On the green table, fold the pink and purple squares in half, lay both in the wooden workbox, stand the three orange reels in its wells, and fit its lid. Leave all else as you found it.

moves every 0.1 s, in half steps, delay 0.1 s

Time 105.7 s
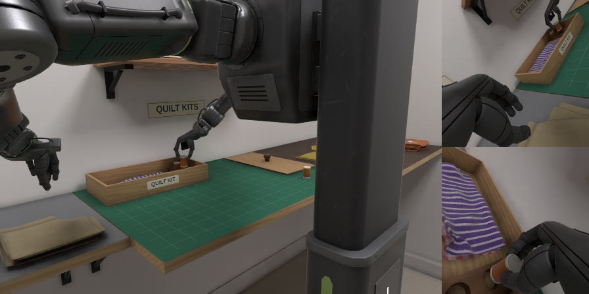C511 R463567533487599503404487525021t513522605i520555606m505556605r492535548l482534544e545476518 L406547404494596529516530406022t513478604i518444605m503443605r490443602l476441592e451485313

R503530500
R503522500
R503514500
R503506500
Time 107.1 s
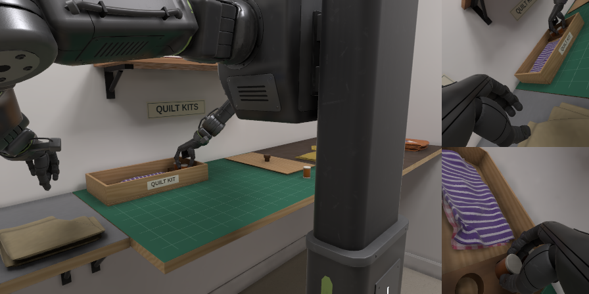C511 R463573533487599503404486525027t512519605i520558606m505560605r492534548l481534544e545482518 L406547404494596529516530406022t513478604i518444605m503443605r490443602l476441592e451485313

Rt500499500
Rr500499505l501498503
Rl500499504
Rr500500503
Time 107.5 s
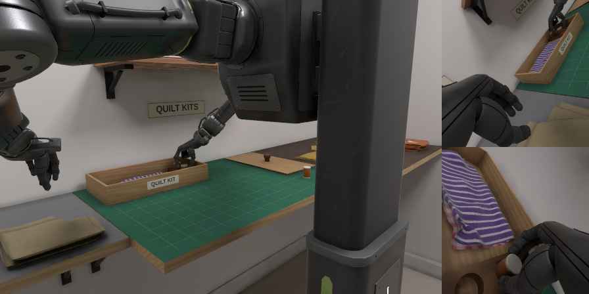C511 R463573533487599503404486525031t512517605i520561606m505561605r492533552l482532547e545482518 L406547404494596529516530406022t513478604i518444605m503443605r490443602l476441592e451485313

Rr500500502l500500502
Rr500500502
Rl500500501
hold
R503496500r500500501
R503488500
R504474499
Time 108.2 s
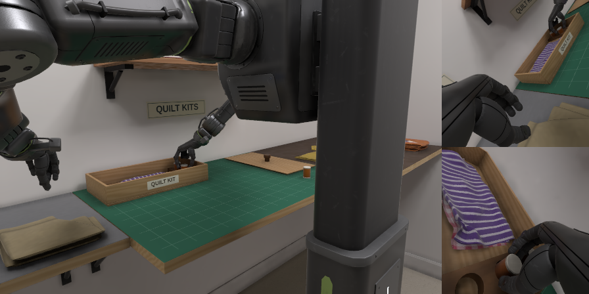C511 R463572533487599503404486525031t512518605i520561606m505561605r492533555l482533550e545481518 L406547404494596529516530406022t513478604i518444605m503443605r490443602l476441592e451485313

R510456499
R521442499e508436503
R548446495499500499500e531436509
R574456493e558444514
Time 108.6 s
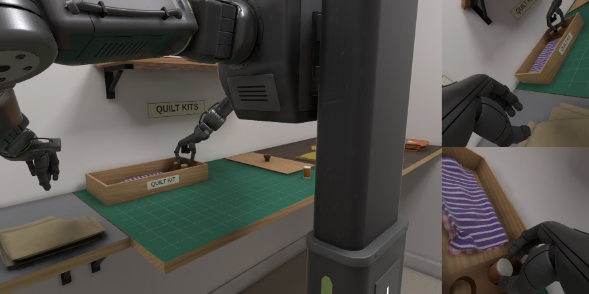C511 R465565533487599504404486525031t512518605i520561606m505561605r492534556l482533550e548471519 L406547404495596529516530406022t513478604i518444605m503443605r490443602l476441592e451485313

R602476491499500496500e584464519
R619490491499500496500
R629498490497498494500
R630500489497498494500e623500507
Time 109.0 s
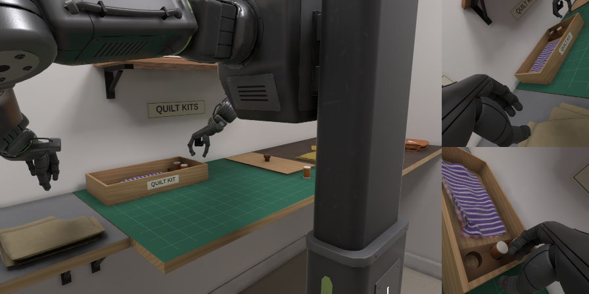C511 R483560531489599504404488525031t512518605i520561606m505561605r492534556l482533550e566466522 L406547404495595529516530406022t513478604i518444605m503443605r490443602l476441592e451485313

R629500487497498494500e632510498
R632500487e645518486
R633500489499500496500e646520473
R633500489497500494500e644530459
